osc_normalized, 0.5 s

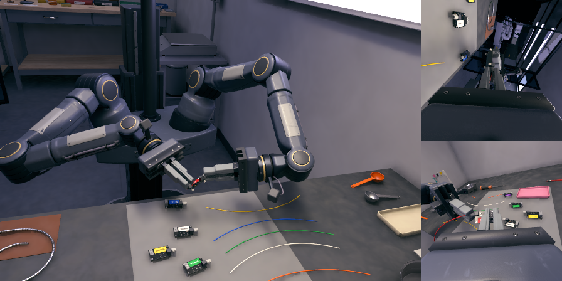R 556 -61 108, 90 37 -20, 33 -92 -21, 6. L 551 0 112, -36 -92 -17, 5 -20 98, 8. Camera 1119 -288 560, -78 39 -48, 41 91 8

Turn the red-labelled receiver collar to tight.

[0.000, 0.000, 0.000, 0.000, 0.000, 0.000, 1.00, 0.000, 0.003, 0.007, 0.196, -0.515, -0.116, 0.90]
